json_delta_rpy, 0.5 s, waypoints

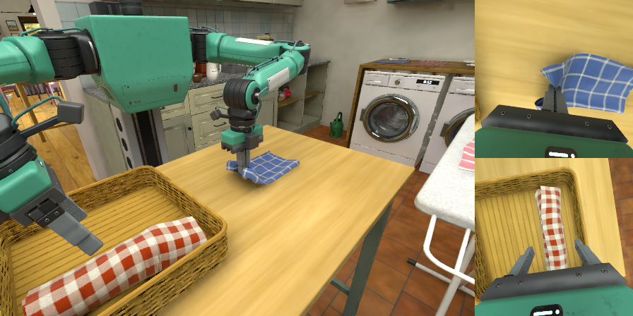R 636 -368 138, 8 34 -94, 100 0 8, 85. L 557 26 44, 0 0 -100, 0 100 0, 2. Base. Camera 985 -371 380, -67 59 -46, 67 74 -3

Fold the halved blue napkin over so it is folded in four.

{"right": {"position": {"x": -2.5, "y": 9.5, "z": -0.9}, "rotation": {"roll": -0.5, "pitch": 0.5, "yaw": -3.0}}, "left": {"position": {"x": 0.7, "y": 6.5, "z": 11.0}, "rotation": {"roll": 0.0, "pitch": 0.2, "yaw": 0.0}, "grip": 0.00}, "base": {"forward": -0.1, "left": 0.2, "turn_left": 0.0}}
